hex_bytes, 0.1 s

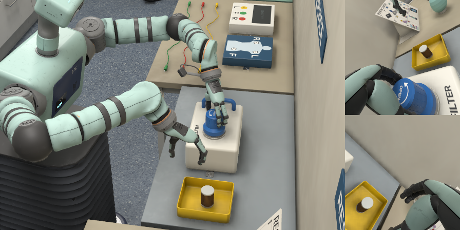R 18 881 999, 0 100 0, 96 0 -28, 64, tips 12 1 105, 18 78 106, 3 78 105. L 109 931 1235, 0 100 1, -42 -1 91, 63, tips 13 -2 105, 18 -77 105, 3 -77 106. Base. Camera 1091, -1 60 80, 100 2 0

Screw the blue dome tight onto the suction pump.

80080080080080080033F8008008008008008008008008008017FD80980280955E389800800800800800800800800800800800800
